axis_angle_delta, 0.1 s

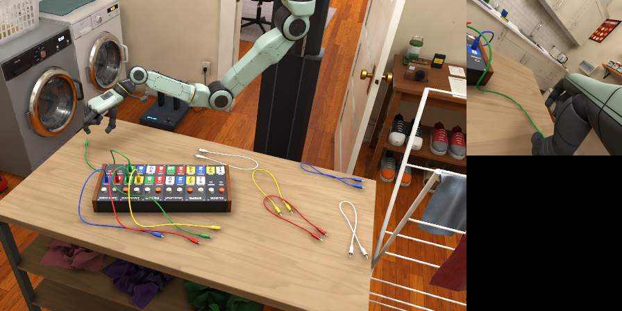R 548 -608 84, 26 -20 -94, 81 -49 33, 39, tips 20 16 141, 20 96 142, 8 52 89, -14 48 80. Base. Camera 1662 220 993, -77 -20 -60, -30 95 6

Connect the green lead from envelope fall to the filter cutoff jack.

position: -0.5 -1.5 -0.2; rotation: 0.58 -0.12 -0.81 6.8; gripper: 2.7; thumb: 0.3 1.0 -1.2; index: 0.3 -0.9 -1.1; middle: 0.0 0.1 -0.1; ring: 0.0 0.0 0.0
